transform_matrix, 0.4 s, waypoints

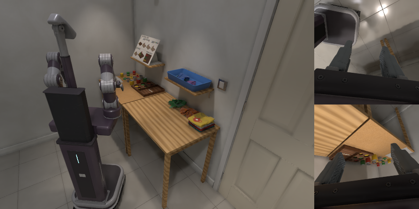R 416 -128 259, 62 1 -79, -1 100 1, 94. L 290 228 150, 0 -4 -100, 100 -1 0, 57. Base. Camera -1013 -599 951, 86 6 -50, 8 -100 2
right matrix: -0.788 -0.007 0.615 0.416 -0.002 1.000 0.009 -0.128 -0.615 0.005 -0.788 0.259; gripper: 0.094
left matrix: 0.005 1.000 -0.003 0.290 0.999 -0.005 -0.038 0.228 -0.038 -0.002 -0.999 0.150; gripper: 0.057
base: 0.000 0.000 0.000

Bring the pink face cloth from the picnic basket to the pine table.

right matrix: -0.788 -0.007 0.615 0.416 -0.002 1.000 0.009 -0.128 -0.615 0.006 -0.788 0.259
base: 0.000 0.000 -0.167
